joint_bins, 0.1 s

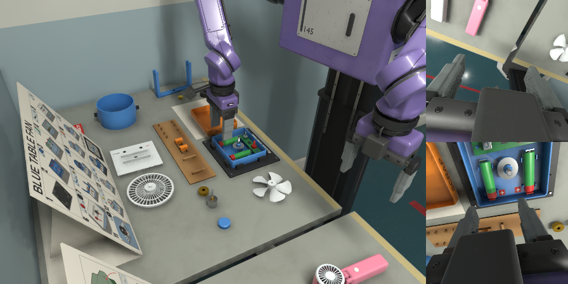R joints 124 16 36 115 -56 -48 -82, 414 -101 84, 0 0 -100, 22 98 0, 62. L joints 164 17 -9 123 -10 -46 16, 411 334 207, 0 0 -100, 0 -100 0, 94. Torso joints 785. Base. Camera 950 517 668, -50 -61 -61, -77 63 0

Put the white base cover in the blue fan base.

122 133 128 114 133 122 117 169 128 128 128 128 128 127 128 255 128 128 128 128
